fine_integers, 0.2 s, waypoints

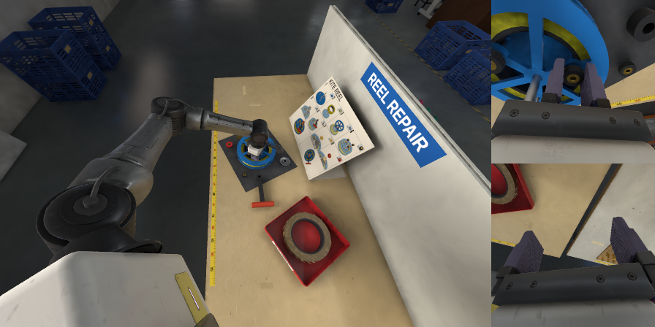R 400 -340 361, 0 0 -100, 0 -100 0, 94. L 504 361 67, 0 0 -100, -92 -40 0, 25. Head 52 60. Camera 200 52 741, 30 39 -87, 79 -61 0
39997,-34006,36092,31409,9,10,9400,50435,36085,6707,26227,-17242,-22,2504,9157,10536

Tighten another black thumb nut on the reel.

40058,-33952,36103,31410,-86,12,9400,50429,36126,6753,25129,-18807,-28,49,9130,10534
